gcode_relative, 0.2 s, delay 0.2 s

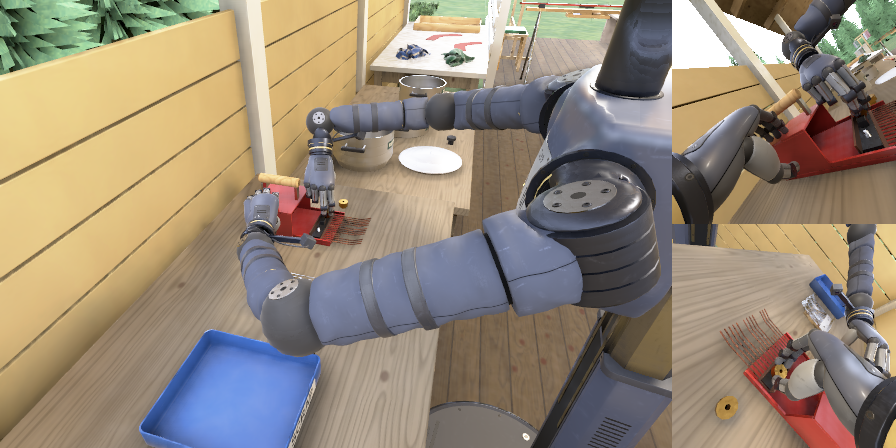R 562 -185 43, -1 2 -100, -44 90 2, 17, tips 16 31 124, 24 62 126, 7 64 125, -10 43 56, -22 41 51. L 650 -67 67, 35 -63 -69, -32 61 -72, 48, tips 15 -15 124, 21 -78 125, 4 -78 125, -12 -79 122, -28 -81 109. Base. Camera 157 630 628, 35 -74 -57, -91 -42 0

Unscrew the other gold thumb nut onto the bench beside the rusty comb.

T1 G91 G1 X0.2 Y-0.2 Z1.2 A0.0 B-0.2 C-2.5 S2.7
T1 M100 (thumb) 0.5 -6.8 1.8
T1 M100 (index) 1.0 4.0 0.4
T1 M100 (middle) 0.1 2.9 0.3
T2 G91 G1 X0.0 Y0.0 Z0.0 A0.0 B0.0 C0.0 S33.5
